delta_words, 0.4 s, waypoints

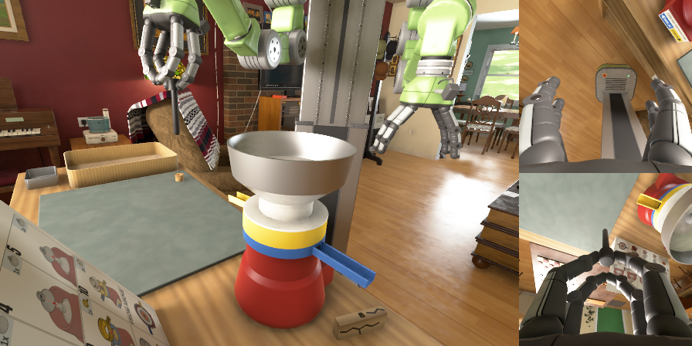R -168 8 498, -12 97 -21, 88 1 -47, 14, tips 19 -13 145, 18 17 146, -18 5 145, -18 -3 146. L 347 133 561, 0 100 0, -99 0 13, 126, tips 18 74 147, 18 -74 147, -18 -74 147, -18 74 147. Base. Camera 395, 1 34 94, 100 -4 0

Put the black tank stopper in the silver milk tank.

R right 138 up 49 near 80 ccw 21 close 14t500535477i500451462m500455460r500546457 L right 0 tipaway 0 B500500500
